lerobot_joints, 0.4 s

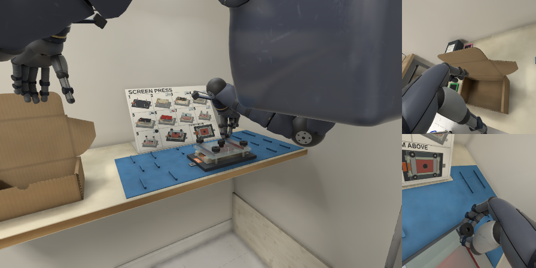R joints 26 3 -29 95 -25 -111 75, 542 -165 70, 0 0 -100, 51 -86 0, 20, tips 14 29 124, 24 63 125, 5 63 125, -10 43 56, -22 42 51. L joints 31 60 -14 128 41 -111 65, 464 376 266, 0 0 -100, -81 -58 0, 96, tips 15 12 123, 21 -106 124, 4 -106 125, -13 -107 122, -28 -104 102. Torso joints 760. Camera -114 298 301, 85 -45 -27, -48 -88 -3
{"right_j1.pos": 25.8, "right_j2.pos": 2.8, "right_j3.pos": -28.5, "right_j4.pos": 95.0, "right_j5.pos": -24.5, "right_j6.pos": -111.5, "right_j7.pos": 74.9, "right_grip.pos": 20, "right_thumb_x.pos": 14.1, "right_thumb_y.pos": 28.6, "right_thumb_z.pos": 124.1, "right_index_x.pos": 24.4, "right_index_y.pos": 63.3, "right_index_z.pos": 125.1, "right_middle_x.pos": 5.4, "right_middle_y.pos": 63.1, "right_middle_z.pos": 124.9, "right_ring_x.pos": -10.5, "right_ring_y.pos": 42.7, "right_ring_z.pos": 56.1, "right_little_x.pos": -21.9, "right_little_y.pos": 41.7, "right_little_z.pos": 50.6, "left_j1.pos": 31.2, "left_j2.pos": 59.8, "left_j3.pos": -13.6, "left_j4.pos": 128.1, "left_j5.pos": 41.0, "left_j6.pos": -110.9, "left_j7.pos": 64.8, "left_grip.pos": 100, "left_thumb_x.pos": 15.0, "left_thumb_y.pos": 12.0, "left_thumb_z.pos": 123.1, "left_index_x.pos": 21.1, "left_index_y.pos": -105.6, "left_index_z.pos": 124.2, "left_middle_x.pos": 4.0, "left_middle_y.pos": -106.2, "left_middle_z.pos": 125.3, "left_ring_x.pos": -12.6, "left_ring_y.pos": -106.9, "left_ring_z.pos": 121.5, "left_little_x.pos": -28.1, "left_little_y.pos": -104.4, "left_little_z.pos": 102.2, "t1.pos": 759.7}

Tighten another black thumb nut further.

{"right_j1.pos": 25.8, "right_j2.pos": 2.8, "right_j3.pos": -28.4, "right_j4.pos": 95.3, "right_j5.pos": -24.6, "right_j6.pos": -111.8, "right_j7.pos": 74.9, "right_grip.pos": 22, "right_thumb_x.pos": 13.9, "right_thumb_y.pos": 26.9, "right_thumb_z.pos": 124.1, "right_index_x.pos": 24.5, "right_index_y.pos": 65.0, "right_index_z.pos": 125.2, "right_middle_x.pos": 5.4, "right_middle_y.pos": 65.1, "right_middle_z.pos": 125.2, "right_ring_x.pos": -10.7, "right_ring_y.pos": 43.0, "right_ring_z.pos": 56.0, "right_little_x.pos": -21.5, "right_little_y.pos": 41.7, "right_little_z.pos": 50.6, "left_j1.pos": 31.1, "left_j2.pos": 59.9, "left_j3.pos": -13.5, "left_j4.pos": 128.3, "left_j5.pos": 41.1, "left_j6.pos": -110.9, "left_j7.pos": 64.9, "left_grip.pos": 100, "left_thumb_x.pos": 15.0, "left_thumb_y.pos": 12.0, "left_thumb_z.pos": 123.1, "left_index_x.pos": 21.1, "left_index_y.pos": -105.6, "left_index_z.pos": 124.2, "left_middle_x.pos": 3.9, "left_middle_y.pos": -106.2, "left_middle_z.pos": 125.3, "left_ring_x.pos": -12.6, "left_ring_y.pos": -106.9, "left_ring_z.pos": 121.5, "left_little_x.pos": -28.1, "left_little_y.pos": -104.4, "left_little_z.pos": 102.2, "t1.pos": 759.8}
